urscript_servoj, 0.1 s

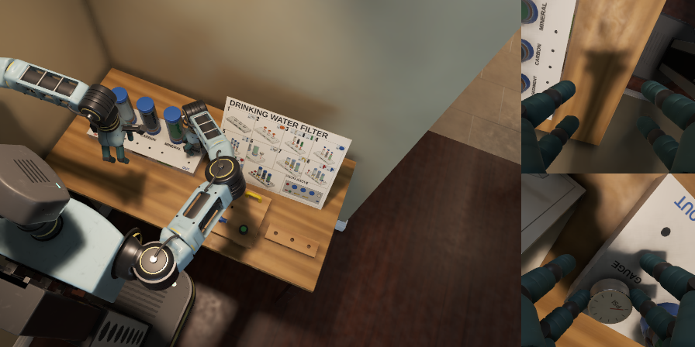R joints 87 16 -111 65 -84 69 99, 552 -95 58, 0 0 -100, -63 77 0, 55, tips 19 -36 131, 19 35 131, -19 27 132, -19 -24 131. L joints 120 27 -95 115 -62 86 -74, 341 31 311, 0 0 -100, -94 -33 0, 56, tips 19 36 130, 19 -36 131, -19 -36 131, -19 36 131. Torso joints 681. Base. Camera -35 -456 1322, 41 9 -91, 36 -93 8
servoj([1.5162, 0.2879, -1.9329, 1.1422, -1.4584, 1.2042, 1.7295]) # right
rq_move(130) # right
set_thumb([0.019, -0.036, 0.131]) # right
set_index([0.019, 0.035, 0.131]) # right
set_middle([-0.019, 0.027, 0.132]) # right
set_ring([-0.019, -0.024, 0.131]) # right
servoj([2.0952, 0.4696, -1.6602, 2.0133, -1.0866, 1.5085, -1.2989]) # left
rq_move(128) # left
set_thumb([0.019, 0.036, 0.130]) # left
set_index([0.019, -0.036, 0.131]) # left
set_middle([-0.019, -0.036, 0.131]) # left
set_ring([-0.019, 0.036, 0.131]) # left
set_torso([0.681])
set_base([0.000, 0.000, 0.0000])

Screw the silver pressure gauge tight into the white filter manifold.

servoj([1.5143, 0.2811, -1.9310, 1.1305, -1.4576, 1.2024, 1.7328]) # right
rq_move(131) # right
set_thumb([0.019, -0.035, 0.131]) # right
set_middle([-0.019, 0.016, 0.129]) # right
set_ring([-0.019, -0.014, 0.128]) # right
servoj([2.0944, 0.4707, -1.6609, 2.0123, -1.0872, 1.5085, -1.3010]) # left
rq_move(158) # left
set_thumb([0.018, 0.027, 0.130]) # left
set_index([0.019, -0.027, 0.131]) # left
set_middle([-0.019, -0.027, 0.131]) # left
set_ring([-0.019, 0.027, 0.131]) # left
set_base([0.000, 0.000, -0.0001])
